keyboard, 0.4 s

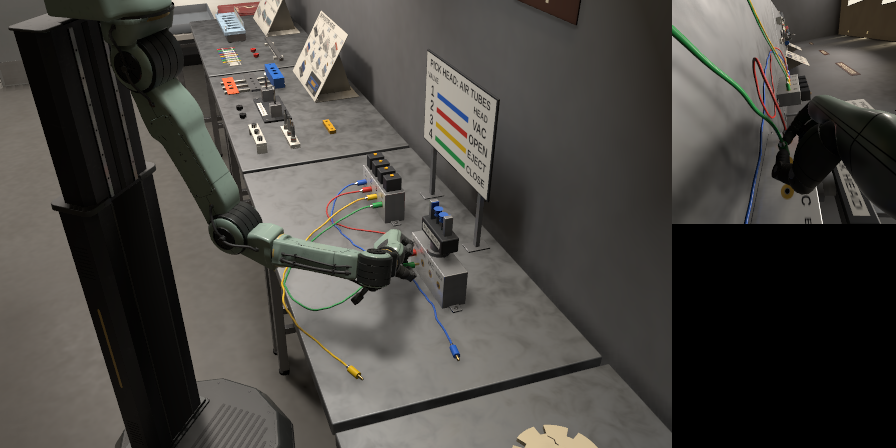R 149 934 1288, 63 68 37, -27 -26 93, 3, tips 23 39 129, 24 69 131, 8 54 77, -14 51 68. Base. Camera 1862, -2 53 85, 100 4 0

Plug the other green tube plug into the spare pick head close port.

> d6 w2 x3
